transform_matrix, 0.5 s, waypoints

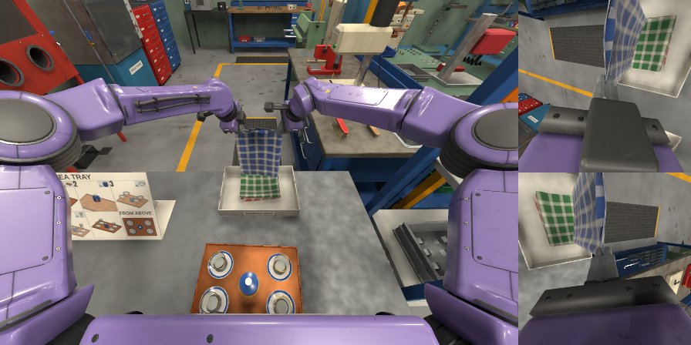R 676 -81 1142, 46 24 -86, 86 15 50, 3. L 675 74 1143, 46 -21 -86, -86 12 -49, 3. Base. Head 0 50. Camera 128 0 1543, 64 0 -77, 0 -100 0
right matrix: -0.244 0.856 0.456 0.676 0.960 0.146 0.239 -0.081 0.138 0.497 -0.857 1.142; gripper: 0.003
left matrix: -0.203 -0.862 0.464 0.675 -0.971 0.118 -0.206 0.074 0.123 -0.493 -0.862 1.143; gripper: 0.003
base: 0.000 0.000 0.000
head: 0.002 0.872

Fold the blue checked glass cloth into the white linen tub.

right matrix: -0.248 0.841 0.481 0.675 0.959 0.144 0.244 -0.081 0.136 0.521 -0.842 1.101; gripper: 0.000
left matrix: -0.207 -0.847 0.490 0.675 -0.971 0.119 -0.205 0.073 0.116 -0.518 -0.847 1.101; gripper: 0.000
